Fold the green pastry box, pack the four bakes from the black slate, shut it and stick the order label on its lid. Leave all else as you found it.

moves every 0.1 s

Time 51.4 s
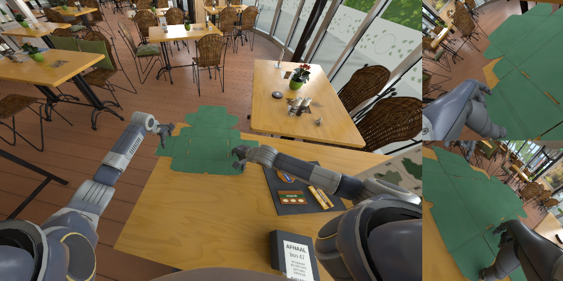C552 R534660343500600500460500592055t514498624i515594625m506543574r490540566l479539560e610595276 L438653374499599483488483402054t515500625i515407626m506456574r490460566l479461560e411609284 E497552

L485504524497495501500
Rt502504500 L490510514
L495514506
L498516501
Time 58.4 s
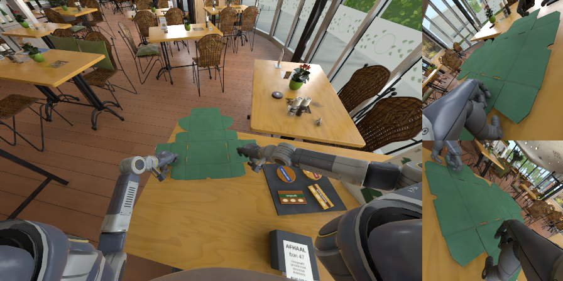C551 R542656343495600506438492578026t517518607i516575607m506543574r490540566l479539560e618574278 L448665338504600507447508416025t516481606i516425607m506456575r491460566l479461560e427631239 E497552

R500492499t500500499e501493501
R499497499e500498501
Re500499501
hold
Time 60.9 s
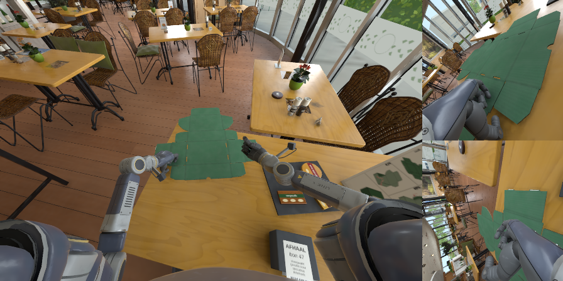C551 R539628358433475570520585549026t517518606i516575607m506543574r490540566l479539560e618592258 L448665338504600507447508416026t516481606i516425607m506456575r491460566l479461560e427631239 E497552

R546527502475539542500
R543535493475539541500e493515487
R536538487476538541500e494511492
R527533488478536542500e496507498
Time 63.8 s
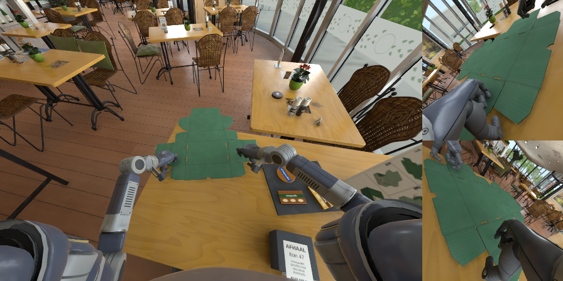C551 R542659343495600506439492579026t517518606i516575607m506543574r490540566l479539560e611602261 L448665338504600507447508416026t516482607i516425607m506456575r491460566l479461560e427631239 E497552

R499518500 Lt501502500
R499514500
R499510499
R500505499
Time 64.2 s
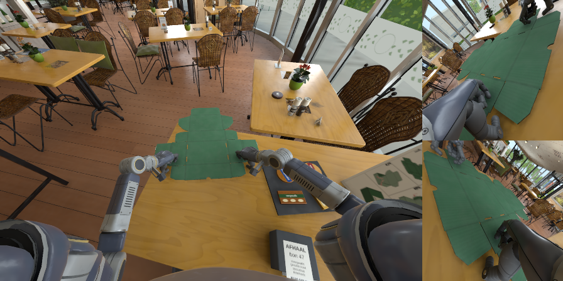C552 R542665343495600506439492579026t517518606i516575607m506543574r490540566l479539560e610604261 L448665338504600507447508416026t516481606i516425607m506456575r491460566l479461560e427631239 E497552

R500502499t501500500 Lt502503500
hold
hold
R496502499t501500501 L503503499499500500500
R493502499499500499500 L507504500
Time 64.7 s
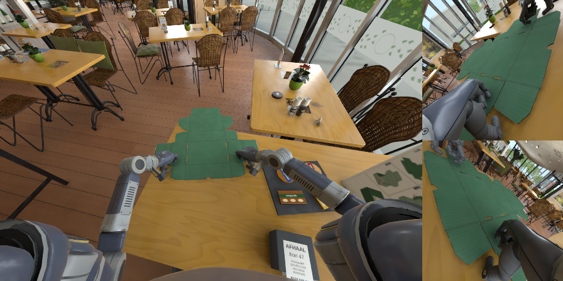C551 R542665344496600506439493579026t516519606i516575607m506543574r490540566l479539560e609604261 L449665338504600506447507415027t516482606i516425607m506456575r491460566l479461560e426631240 E497552

R490501499t501500501 L509505500499500500500
R491501499499500499500t500499501i500501501 L509505500498500500500
R494501499 L506505500t503501500
R496501499499500500500 L505505499499500500500t504500500
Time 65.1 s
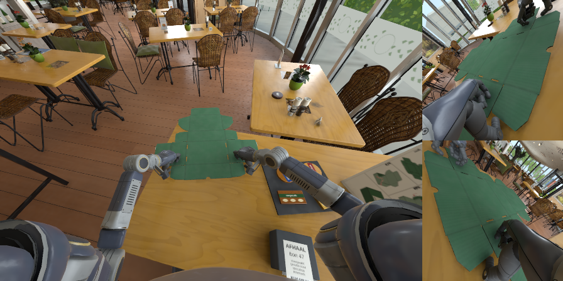C551 R540665344497600504439495579026t515518607i516574607m506543574r490540566l479539560e608606263 L451665339502600504447505415028t515483607i516426607m506456575r491460566l479461560e425631242 E497552

R495498499493499495500 L506503499493500503500t505500499i500499501
R494495499488499491500 L507499499487500507500t505499499
R492490499489500491500t503501499 L508493500487500507500t503500500
R490485498493501495500t504502499 L511487499492500504500t501496499i500501501m500500498r500500499l500500499
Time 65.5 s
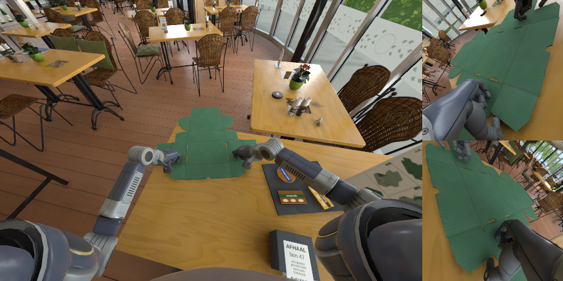C552 R539663343508599491438512578028t512517608i516575608m506543574r490540566l479539560e607602273 L451664338494599490447488416028t515484607i517426607m506456575r491460566l479461560e416627251 E497552

R487479497501500502500t506502498e501495506 L514480498502500498500t501494499i500504499m500500497r500500497l501500497
R483476496509500508500t507503498e503503489 L518476498510499493500t503490498i501507498m500500497
R477476495509503511500t508503498e499510486 L523477498510497491500i501506498m500500497r500500497l501500497
R472480495505506511500t508504498 L529481498506495490500t507498499i499495501m500500502r499500502l500500502
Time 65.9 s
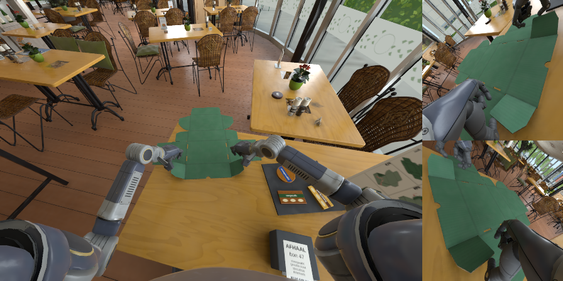C551 R534653343500600499439501579027t511518606i516575608m506543574r490540566l479539560e608602272 L456654339500600499448499414023t508482606i517432606m506456571r491460563l479461557e418628250 E497552

R468490495498511513500t509503499 L533490500500489486500i499493502l500500502
R466500495492516515500t509501500 L536500499494484483500t510500500r500500502
R469510494491519517500t508497501 L536512498492482482500t511501501r500500501l500500501
R473515495493519517500t505494502 L533521497493481482500t510504502
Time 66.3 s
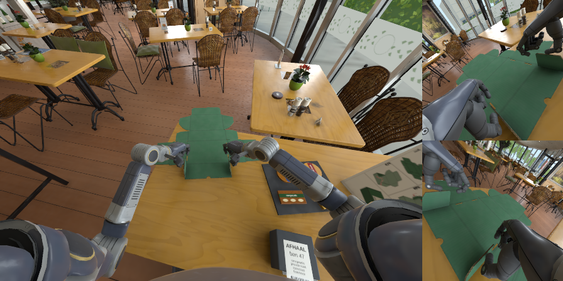C551 R520650341478597493458497591023t521522605i516575608m506543574r490540566l479539560e600612268 L470650338522597495468503405023t517478605i516425607m506456574r490460566l479461559e426630249 E497552

R476515495495517515500t502496501 L528520496497483484500t505504501
R479519493497513512500 L521518495499487487500t502503501
R484521494499507507500 L515520497500493493500t500502501
R490519498t499499501e492505496 L509519499t499501501
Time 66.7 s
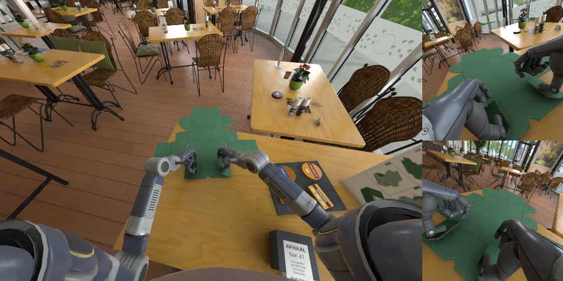C551 R510658339459591494477496597026t523518606i516576608m506543574r490540566l479539560e589623259 L481659338541591498487504401027t521482607i516425607m506456574r490460566l479461560e442634239 E497552

R495512500t497499501e498501501 L505512500500500500500t498500500
R499502500 L500503500t497500500
R505490500500499499500t496500500 L495490499500501501500t497500500
R510480500501498498500t495501500 L490480499501502502500t497500500
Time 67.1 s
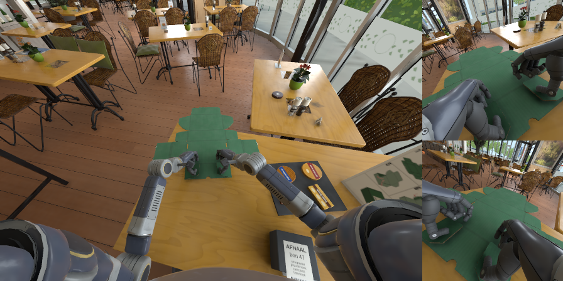C552 R510659339460591494477496597027t519517607i516576608m506543574r490540566l479539560e590622259 L481660337541591498487503401027t518482607i516425607m506456574r490460566l479461560e442634238 E497552

R511471500501497495500 L489471500501503504500t497500500e471497515
R510464502502497493500t497501500 L489465500501503506500t498499500e461494523
R510462504502496492500t499500500 L487463502501504508500
R514465506502495492500t501500500 L484465505502505509500
